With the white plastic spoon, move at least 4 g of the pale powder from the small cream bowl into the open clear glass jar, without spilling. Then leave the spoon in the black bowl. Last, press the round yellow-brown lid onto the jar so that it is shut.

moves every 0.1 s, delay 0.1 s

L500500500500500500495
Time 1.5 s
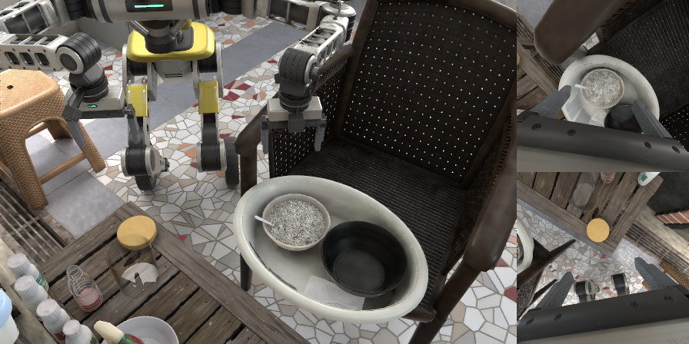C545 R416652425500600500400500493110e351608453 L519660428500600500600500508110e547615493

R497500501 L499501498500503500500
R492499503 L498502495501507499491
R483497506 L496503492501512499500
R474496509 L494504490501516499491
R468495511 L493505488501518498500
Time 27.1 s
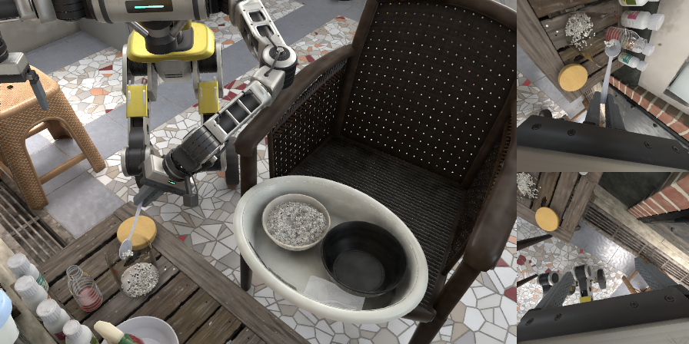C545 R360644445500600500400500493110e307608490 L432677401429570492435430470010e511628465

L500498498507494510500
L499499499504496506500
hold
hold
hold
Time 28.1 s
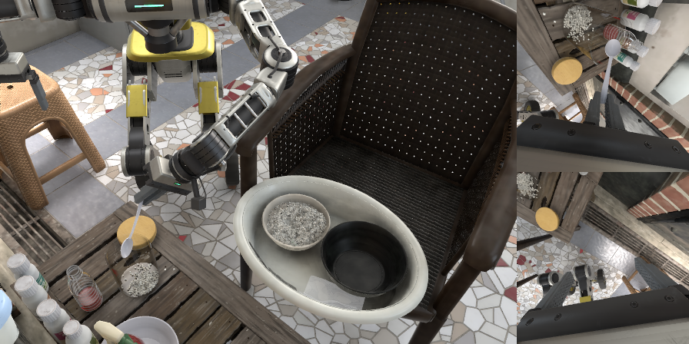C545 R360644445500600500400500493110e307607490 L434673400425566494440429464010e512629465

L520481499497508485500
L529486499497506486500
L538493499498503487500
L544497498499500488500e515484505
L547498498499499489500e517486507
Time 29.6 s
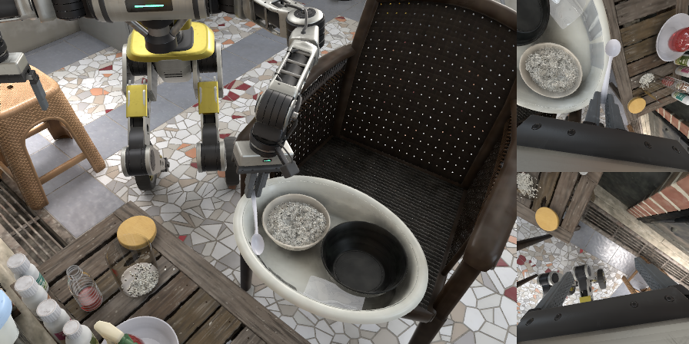C545 R360644445500600500400500493110e307607490 L499666397482598492406481471010e526609471

L547503498499499489500
L548503498499498489500
L548503498499498488500
L548503497499499488500e501498501
L548503497499499488500e500498501
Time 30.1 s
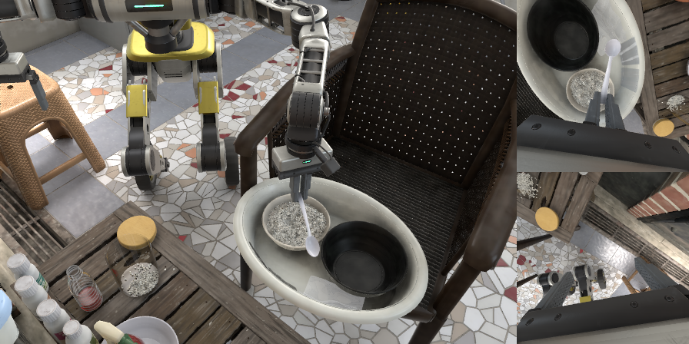C545 R360644445500600500400500493110e307607490 L524667396503600491405500469010e529608473

L548503497498499489500
L547506497498499489500
L543515498498498489500
L536524498498499490500
L526534499497499492500
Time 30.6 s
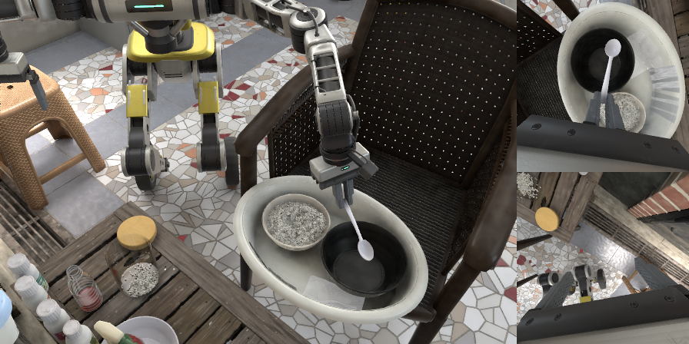C545 R360644445500600500400500493110e307608490 L548672395523597488408518466010e529610473

L515540500497500495500
L506543501497500497500e499518501
L501541501497500498500e497516499
L499539501497500498500
L499537501497500499500
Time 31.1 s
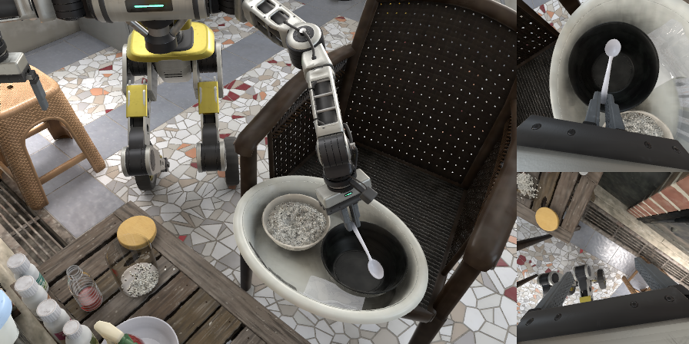C545 R360643445500600500400500493110e307607490 L554691395530594484409523465010e528619472

L500529500497500499500
L500520500
L500513500498500499500
L499509500499500500510
L500505501500500500509
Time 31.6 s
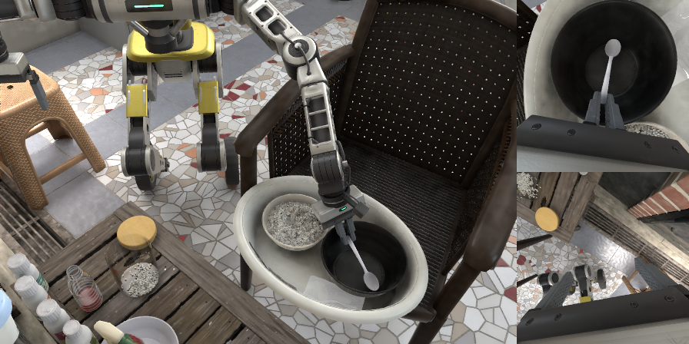C545 R360644445500600500400500493110e307607490 L554705395532592479410523464010e526627472

hold
L500500500
hold
hold
R504503498501504499500 L500495500
R509507495502509498500 L501488499499500500505
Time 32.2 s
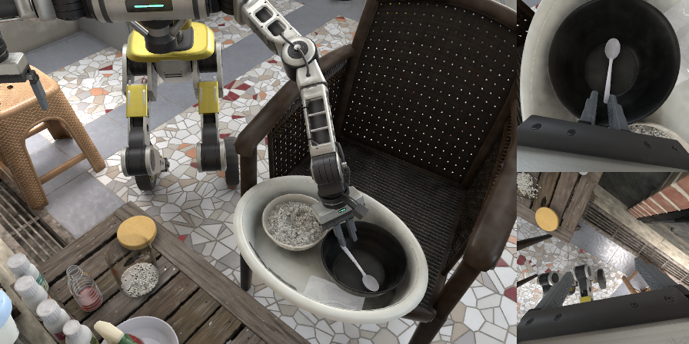C545 R360644445500600500400500493110e307607490 L554706395532593480410523464019e525628472

R514510493502514497500 L502477499
R517512492502517496500 L502467499500500500504
R519513491503519496500 L502456499
R519514491503519496500 L502452499e511472505
R519513491503519496500 L502455499
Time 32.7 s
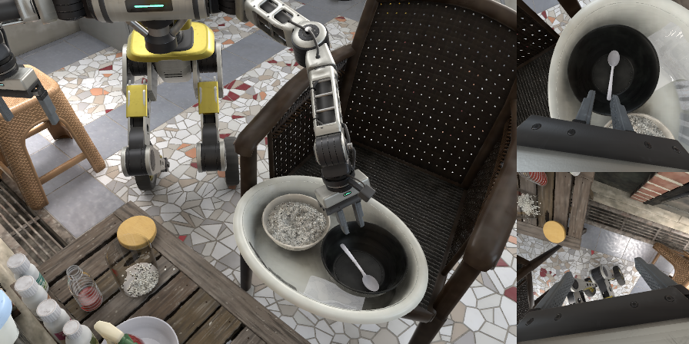C545 R369650441507600504403506522110e310609485 L555689395532592479410523464028e531620475

R519513491503519495500 L501462500
R520513490503519495500 L500474500
R519513490503519496500 L500483500
R519513490503518496500 L500492500
R519513490503518496500 L500498500
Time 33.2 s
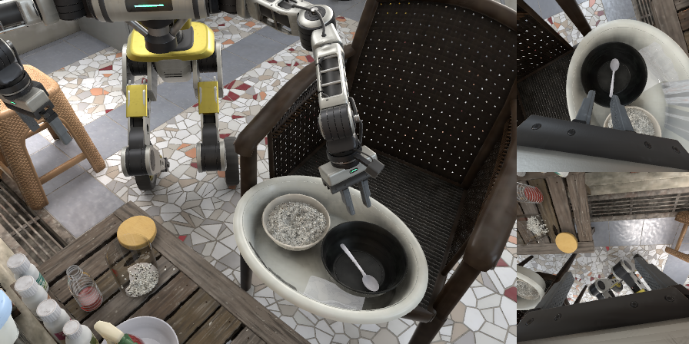C545 R378656436515599506415510552110e314611478 L555674394532592479410523464028e534610477

R519514491503519496500
R519513490503519496500
R519513490503519495500
R518513490502519495500
R518513490503518496500
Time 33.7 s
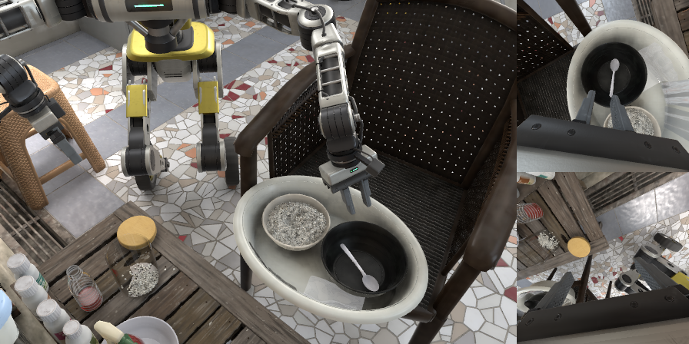C545 R388663431525597505439512578110e318615474 L555674394532592479410523464028e534610477

R519513490503518496500
R519513490503519496500
R518513490503519496500
R519513489503519496500
R519513489502519496500
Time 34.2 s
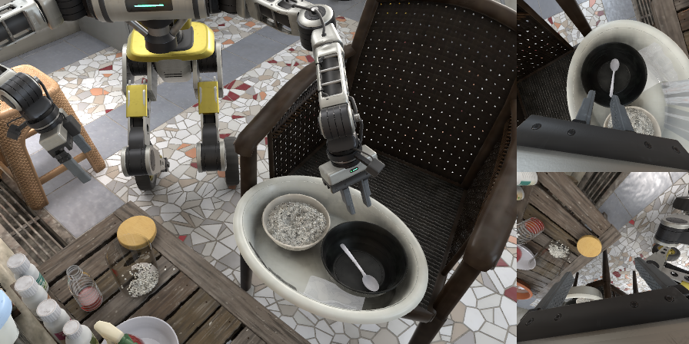C545 R399671425533594500474510596110e323619470 L555674394532592479410523464028e534610477

R518513489502519496500
R518513489503519495500
R519514489503518495500
R519517489503518496500
R519522489503518496500
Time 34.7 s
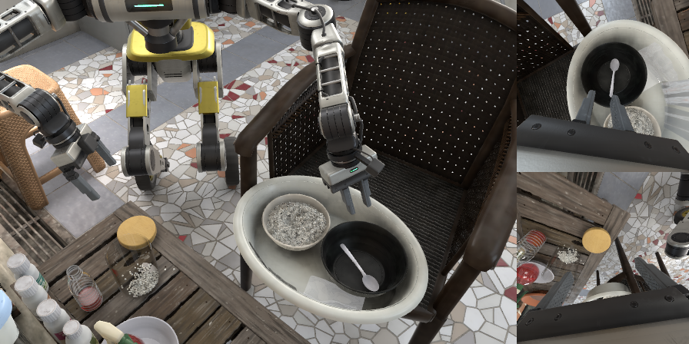C545 R409678419539592492509505599110e328624466 L555674394532592479410523464028e534610477

R520528488503518496500
R518535489502514497500
R515541491501509498500e517516494
R512542494
R509538495
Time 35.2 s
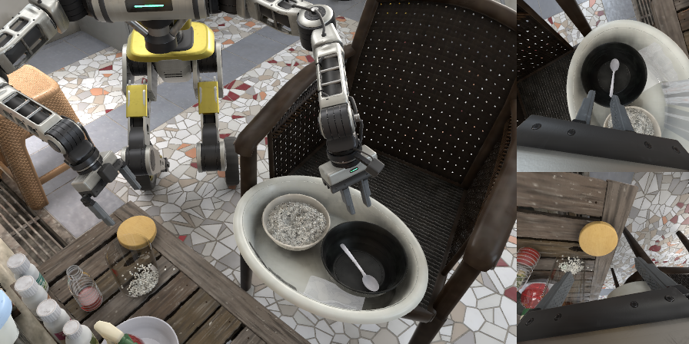C545 R418696413541590486533499594110e337632462 L555674394532592479410523464028e534610477

R505528497
R503518498
R502508499
R500503500
hold
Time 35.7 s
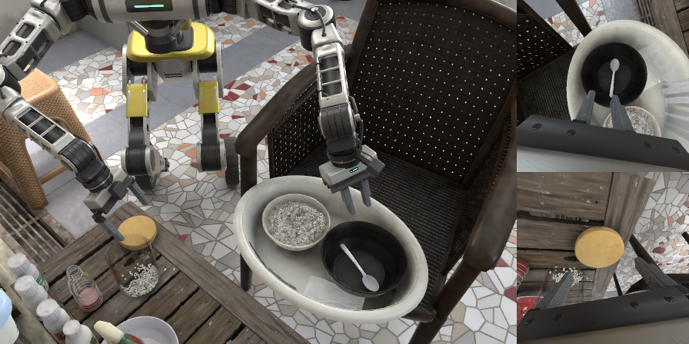C545 R420707412541590486533500594110e342638462 L555674395532592479410523464028e534610477

hold
R500503500
R501508500
R501515500
R501519499
R500520499
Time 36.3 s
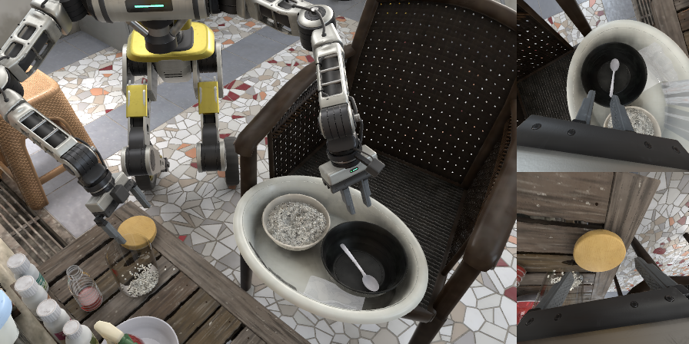C545 R421710412541590486533500594110e343640462 L555674395532592479410523464028e534610477

R500517499
R500513500
R500509500
R499505500
hold
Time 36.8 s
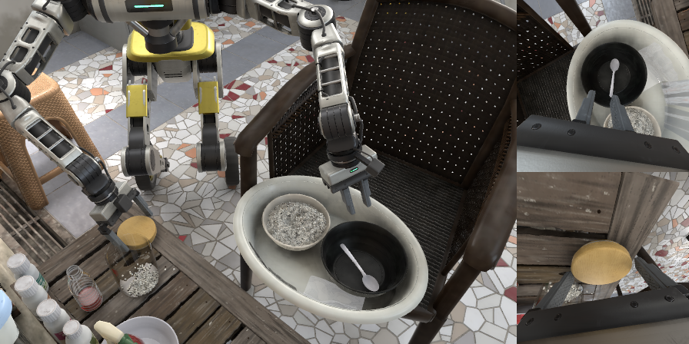C545 R421719412541590486533500594110e346644462 L555674394532592479410523464028e534610477

hold
R500500500500500500460
R500500500500500500460
R500500500500500500460
R500500500500500500490
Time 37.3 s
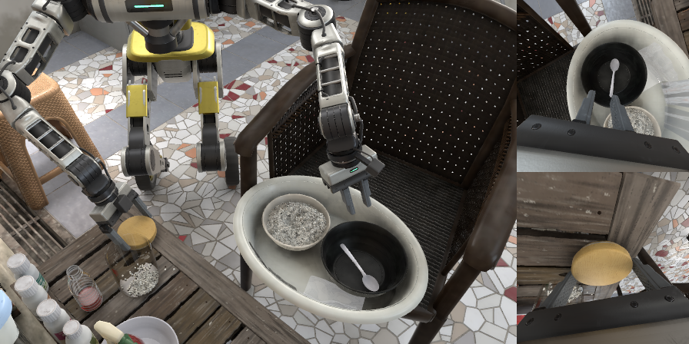C545 R421719412541590486533500594099e346644463 L555674394532592479410523464028e534610477

R500500500500500500490
R500500500500500500490
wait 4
R500495500500502500500
R501488499500504500500
R501478498500506500500
R500468497500508500500
R500458496500511500500
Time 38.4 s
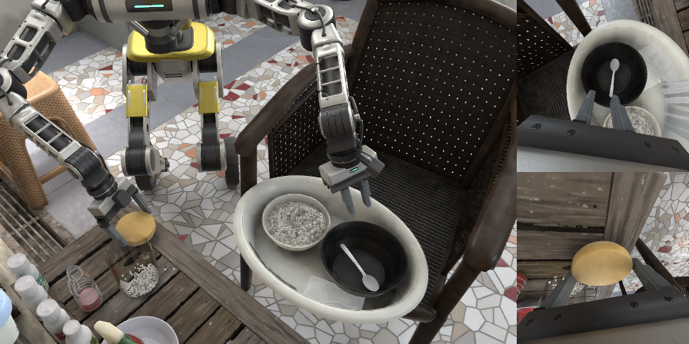C545 R421714412541590483538500593099e344642462 L555674394532592479410523464028e534610477

R501452496500513500500
R501450495500514500500
R501452493500515500500
R503462485500516500500
R506474477501517500500
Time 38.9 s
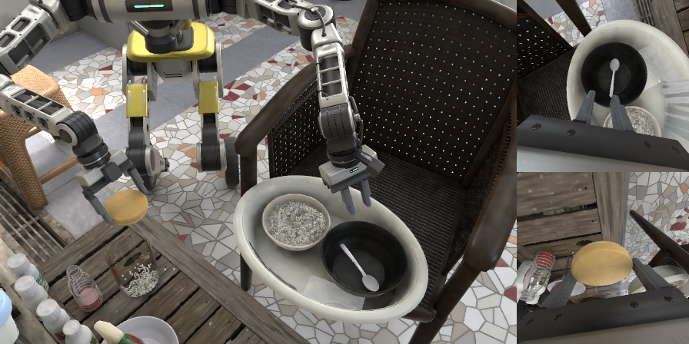C545 R421687408535590473561500579099e340631460 L555674395532592479410523464028e534610477

R507488470500517500500
R507497469500515500500
R505501475500511500500
R503500484499507500500
R502500493499503500500
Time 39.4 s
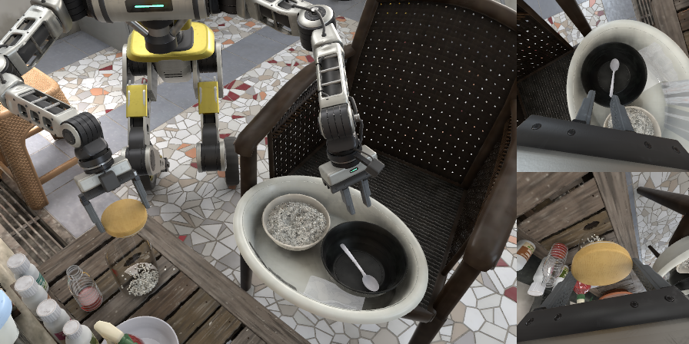C545 R424683394527590466580500561099e350629455 L555674394532592479410523464028e534610477

R501500498
hold
hold
R501500495
R502501489
R504501481
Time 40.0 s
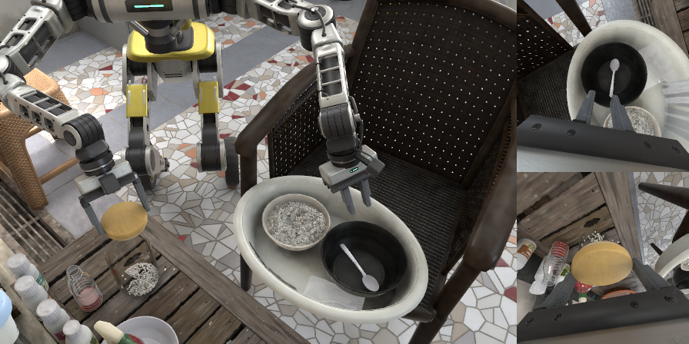C545 R425683393526590465580500559099e352629454 L555674395532592479410523464028e534610477

R506500474
R507501472
R506502474
R503506484
R501508493
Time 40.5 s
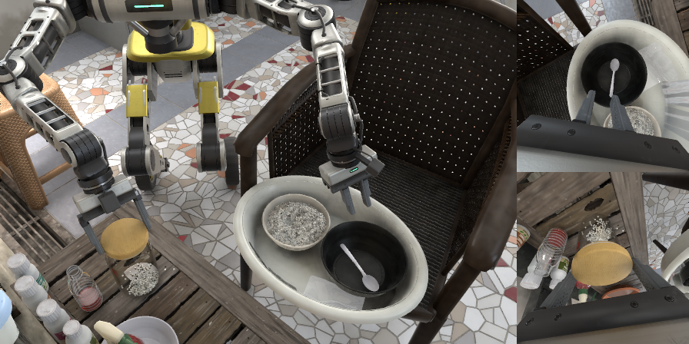C545 R427684380526590465580500560099e364629452 L555674394532592479410523464028e534610477

R500510499
R500509500
R500508500
R500507500
R500506500
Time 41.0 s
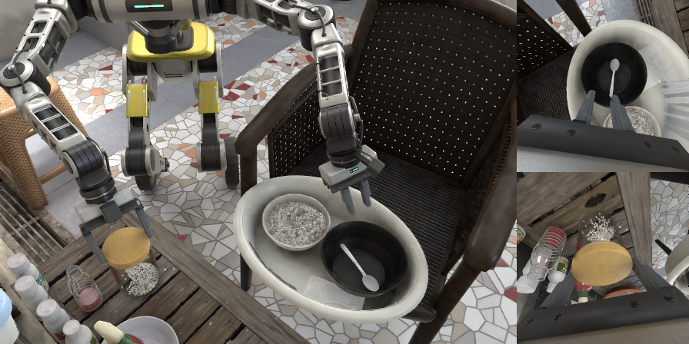C545 R428689378526590465580500559099e367631452 L555674394532592479410523464028e534610477

R500505500
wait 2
R499504501
R499506501
R499508501
R499510501
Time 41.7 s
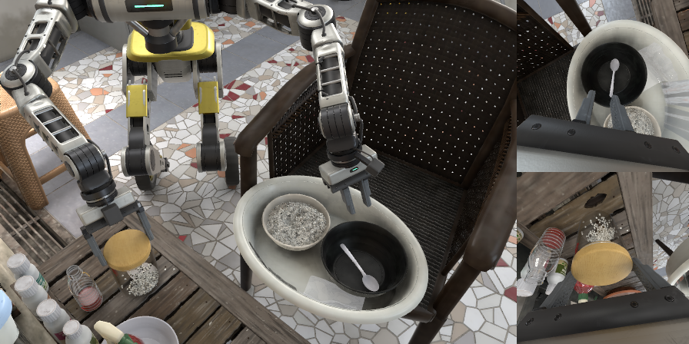C545 R428690378527590464580500560099e367631452 L555674395532592479410523464028e534610477

R499511501
R499513501
hold
hold
hold
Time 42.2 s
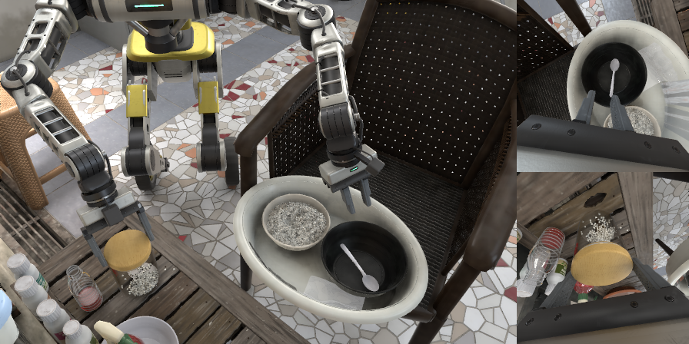C545 R428691378527589464580500559099e367632452 L555674395532592479410523464028e534610477

R499506501
R499501501501500501511
hold
R499500501501500501500
hold
hold
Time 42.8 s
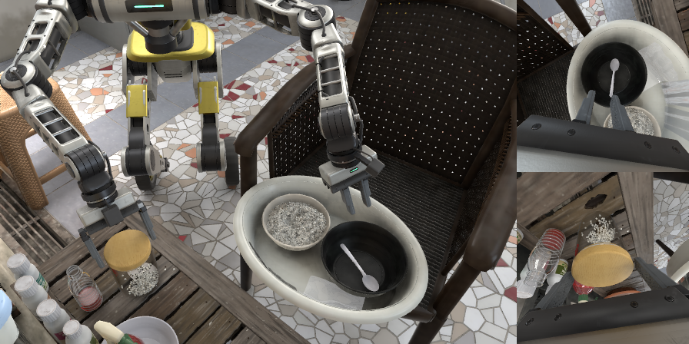C545 R428691378526590464580500559110e367632452 L555674394532592479410523464028e534610477

R500496500
R500491500
R499482501
R498475503
R493469509
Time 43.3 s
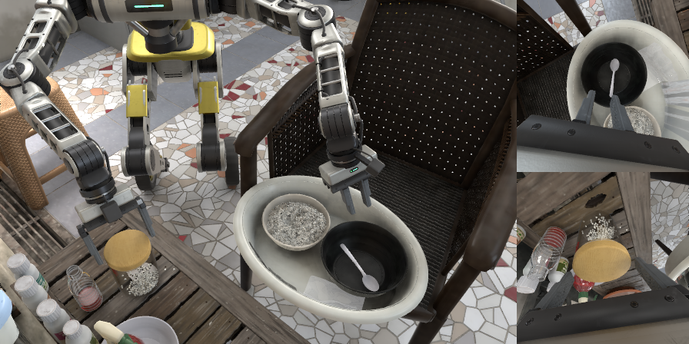C545 R428687379526590465580500560110e366630452 L555674394532592479410523464028e534610477

R488469516
R486472517
R488478515
R492485511e484490503
R495491507
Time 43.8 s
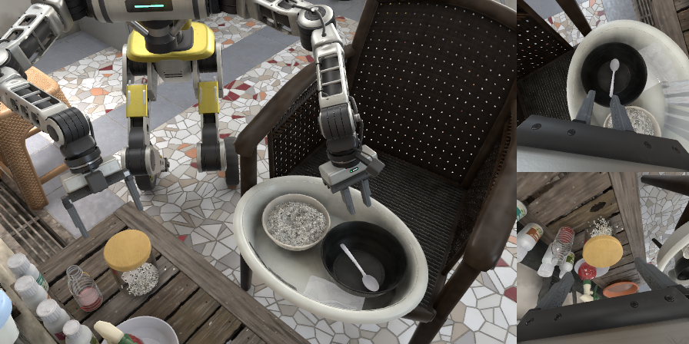C545 R422672386526590464580500559110e354623453 L555674395532592479410523464028e534610477

R498496503
R499499501
hold
hold
hold
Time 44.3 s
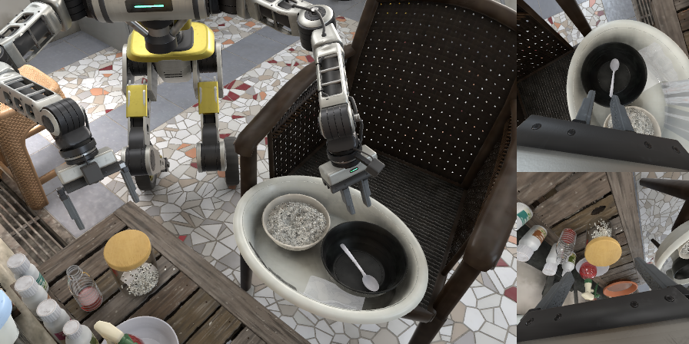C545 R421670387526590465580500559110e351621453 L555674394532592479410523464028e534610477

hold
hold
hold
hold
hold
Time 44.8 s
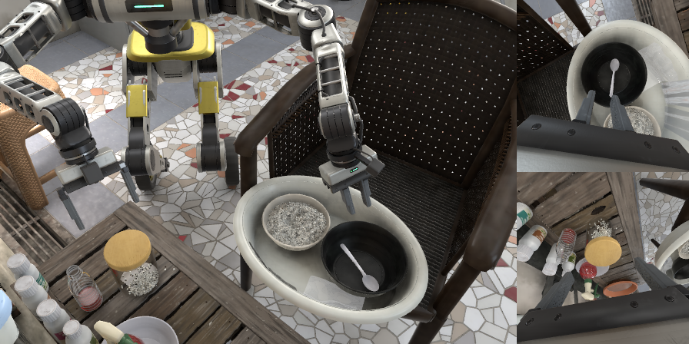C545 R421669387526590465580500559110e351621453 L555674394532592479410523464028e534610477

done
